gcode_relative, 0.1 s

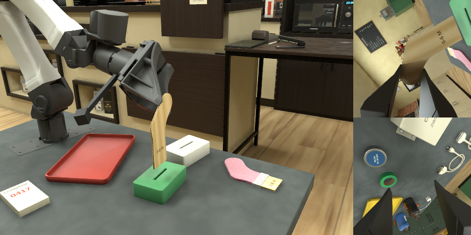R 341 -303 133, 51 3 -86, 56 74 37, 75. L 404 350 145, 98 8 -18, -19 64 -75, 36. Camera 783 13 318, -66 66 -36, 71 70 -3

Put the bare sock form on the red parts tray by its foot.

T2 G91 G1 X-0.5 Y-1.2 Z-0.1 A0.2 B1.0 C-0.6 S26.1
